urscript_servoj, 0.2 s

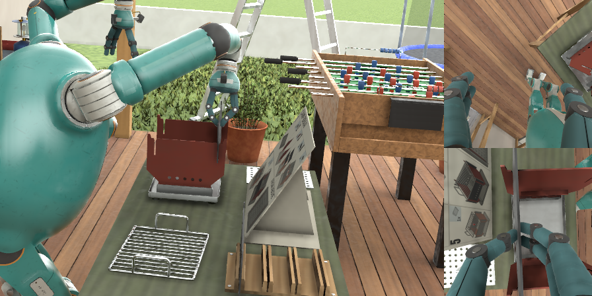R joints 136 29 -103 66 -56 99 86, 504 -31 209, -21 -28 -94, -87 49 4, 0, tips 0 -7 145, 12 7 146, -12 7 146. L joints 119 110 -64 114 120 -112 143, 348 390 335, 0 0 -100, 26 -97 0, 126, tips 0 75 145, 12 -74 147, -12 -74 147. Torso joints 415. Base. Camera -411 -1728 708, 46 84 -29, 88 -46 7
servoj([2.3656, 0.5038, -1.8042, 1.1470, -0.9694, 1.7338, 1.5089]) # right
rq_move(255) # right
set_thumb([0.000, -0.007, 0.145]) # right
set_index([0.012, 0.007, 0.146]) # right
set_middle([-0.012, 0.007, 0.146]) # right
servoj([2.0823, 1.9213, -1.1083, 1.9958, 2.0891, -1.9543, 2.5039]) # left
rq_move(0) # left
set_thumb([0.000, 0.075, 0.145]) # left
set_index([0.012, -0.074, 0.147]) # left
set_middle([-0.012, -0.074, 0.147]) # left
set_torso([0.415])
set_base([0.000, 0.000, 0.0000])

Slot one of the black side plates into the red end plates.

servoj([2.3489, 0.4978, -1.8079, 1.1518, -0.9779, 1.7151, 1.5130]) # right
rq_move(254) # right
set_thumb([0.000, 0.016, 0.132]) # right
set_index([0.012, -0.011, 0.137]) # right
set_middle([-0.012, -0.013, 0.135]) # right
servoj([2.0821, 1.9226, -1.1087, 1.9969, 2.0894, -1.9537, 2.5036]) # left
